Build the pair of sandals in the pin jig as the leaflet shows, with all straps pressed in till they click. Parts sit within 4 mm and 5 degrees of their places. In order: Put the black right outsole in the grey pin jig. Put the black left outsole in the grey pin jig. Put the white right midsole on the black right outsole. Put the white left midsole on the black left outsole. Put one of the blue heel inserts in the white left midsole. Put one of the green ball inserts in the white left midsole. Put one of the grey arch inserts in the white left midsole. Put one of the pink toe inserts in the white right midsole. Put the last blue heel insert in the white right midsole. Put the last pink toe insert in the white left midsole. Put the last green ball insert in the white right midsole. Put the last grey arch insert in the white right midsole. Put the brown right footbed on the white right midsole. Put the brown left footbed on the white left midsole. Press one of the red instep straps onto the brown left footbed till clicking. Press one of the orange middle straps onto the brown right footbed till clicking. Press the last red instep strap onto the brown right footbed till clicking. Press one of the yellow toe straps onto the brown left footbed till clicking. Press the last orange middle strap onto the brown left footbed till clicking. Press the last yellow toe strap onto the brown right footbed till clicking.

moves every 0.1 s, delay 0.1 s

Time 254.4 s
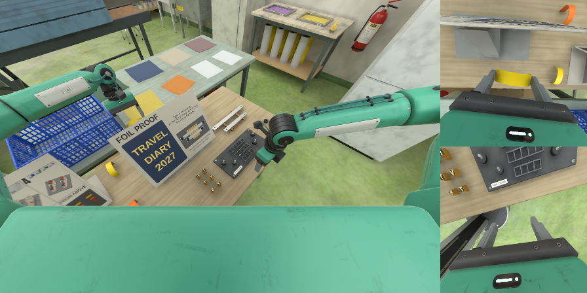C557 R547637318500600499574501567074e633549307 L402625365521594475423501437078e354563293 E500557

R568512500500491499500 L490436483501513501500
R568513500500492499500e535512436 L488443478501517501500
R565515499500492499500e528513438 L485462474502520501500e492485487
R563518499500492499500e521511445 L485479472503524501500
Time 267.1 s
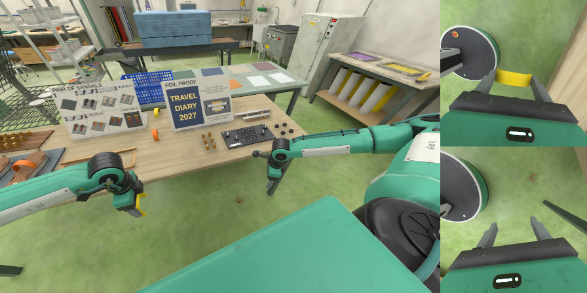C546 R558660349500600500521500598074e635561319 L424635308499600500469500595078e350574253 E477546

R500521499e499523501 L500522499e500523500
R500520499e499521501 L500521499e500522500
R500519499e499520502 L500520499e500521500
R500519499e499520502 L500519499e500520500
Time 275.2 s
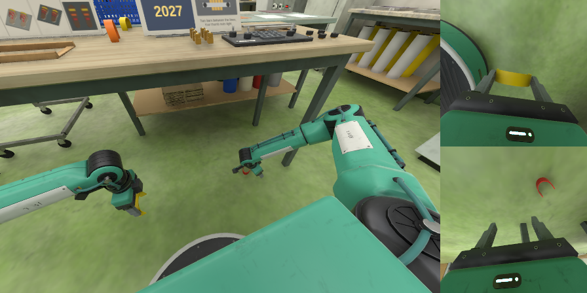C546 R553681376543586527447500585078e599573348 L424633308499600499469500595078e350573253 E477546

R491522531511477489500e478527503
R492523531512477490500e485530498
R493525532512478491500e484530497
R494528532512480493500e485532495
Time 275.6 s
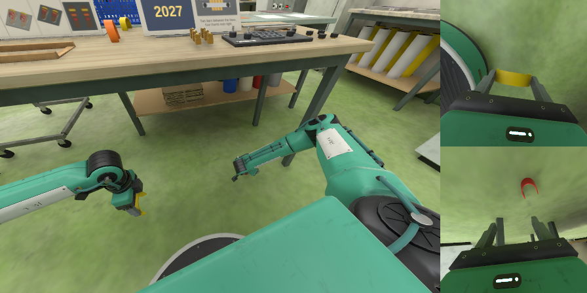C546 R549691390543573553422500563078e589584349 L424633308499600499469500595078e350573253 E477546

R495530532511483494500e486533492
R499531528508487496500
R501528523506491498500
R503521515
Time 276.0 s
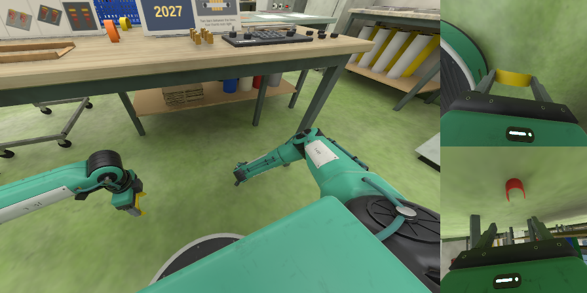C546 R547704403534560572409501542078e583597347 L424633308499600500469500595078e350573253 E477546

R504514509
R502506505
hold
hold
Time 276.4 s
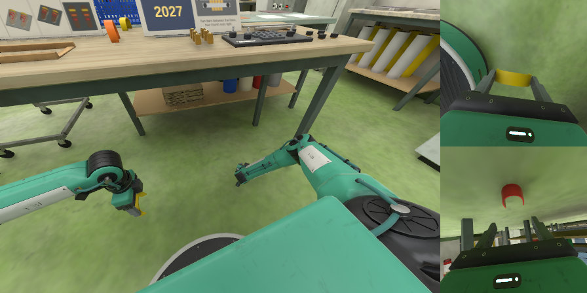C546 R548711407532558575408500539078e579602345 L424633308499600499469500595078e350573253 E477546

hold
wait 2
R501499500
R501499501
hold
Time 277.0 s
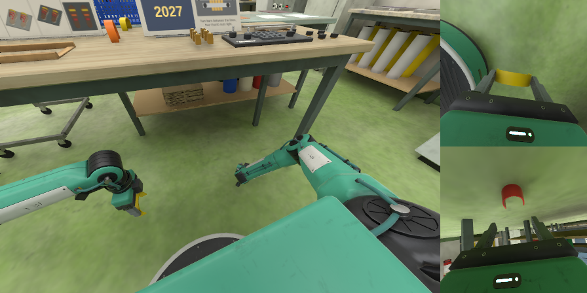C546 R548711407532558575408500539078e579602345 L424633308499600499469500595078e350573253 E477546

hold
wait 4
R501507504
R501515508
R501522511
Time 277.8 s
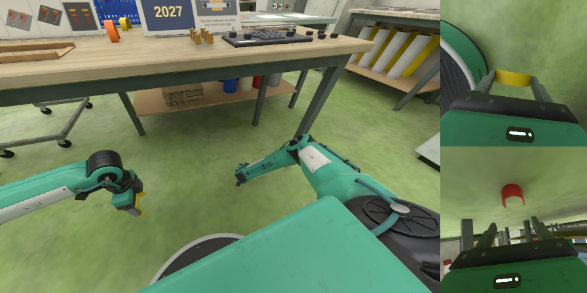C546 R548712408532558575408500539078e579603345 L424633308499600500469500595078e350573253 E477546

R500524511500499500500
R500525507
R500521503
R500514501
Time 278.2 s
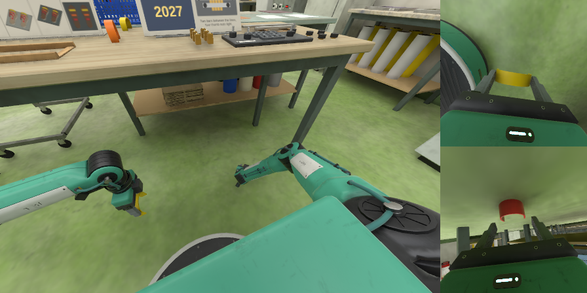C546 R548723412531558575408500538078e571612342 L424633308499600499469500595078e350573253 E477546

R500509500
R501504499
hold
hold
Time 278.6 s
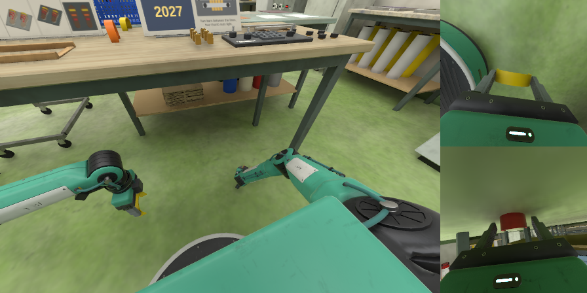C546 R548727413531558575408500538078e568616340 L424633308499600499469500595078e350573253 E477546

R500499500500500500467
hold
hold
hold
hold
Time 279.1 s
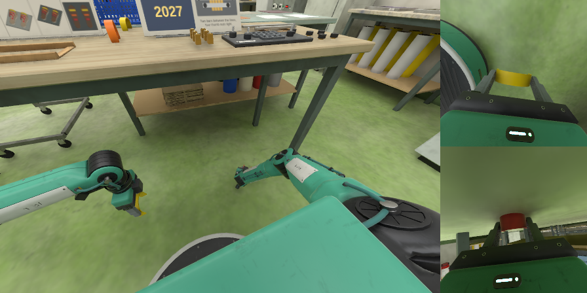C546 R548728413531558575408500538055e568616340 L424633308499600499469500595078e350573253 E477546

hold
R500488500500501501500e504490507
R500476498500502501500
R503464492497507502500
R506459484494514503500
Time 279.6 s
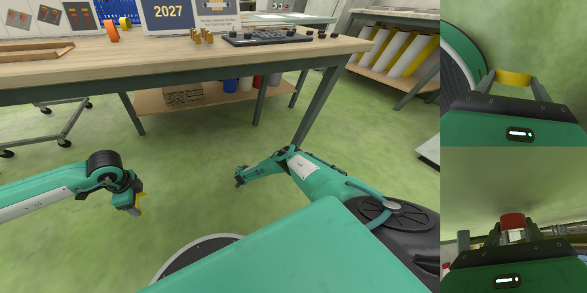C546 R548723412532558575408500539054e571611342 L424633308499600499469500595078e350573253 E477546

R508458479492520504500
R508461473491523506500
R508466470491525507500e521476504
R508468470491526508500
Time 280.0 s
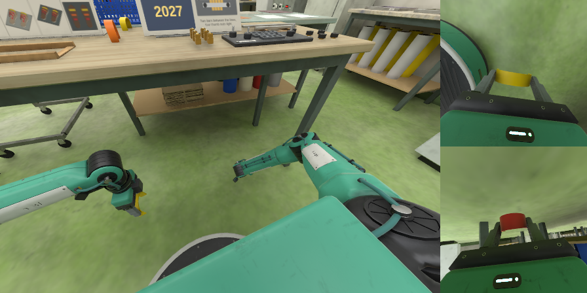C546 R551707404544568558421499561054e583599346 L424633308499600499469500595078e350573253 E477546

R507470469491527509500
R507469468492527511500
R506469469494527511500
R506469470494527511500
